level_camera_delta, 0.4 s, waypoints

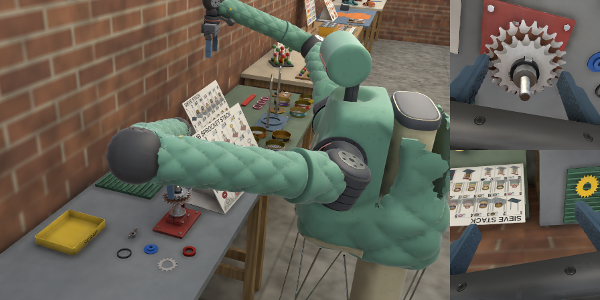R -38 477 1935, 0 100 0, -20 0 -98, 110. L -127 781 1292, 0 100 0, -36 0 -93, 81. Base. Camera 1738, 2 44 90, 100 -4 0

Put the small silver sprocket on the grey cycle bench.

R500500501500500500500 L500502500500500500478 B500500500
